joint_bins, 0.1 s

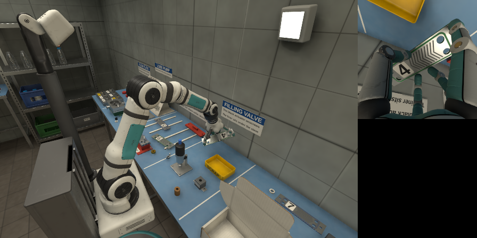R joints -14 21 101 -1 33 -54, 676 151 159, 41 9 -91, 31 92 24, 49, tips 0 -33 146, 90 -29 145, 18 27 146, -18 27 146, -90 -29 145. Torso joints 644. Base. Camera 69 -504 786, 40 76 -51, 89 -46 0

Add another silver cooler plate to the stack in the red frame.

123 120 139 130 116 111 56 128 128 128 128 128 128 128 128 128 128 128 128 128 128 128 128 128 128 128
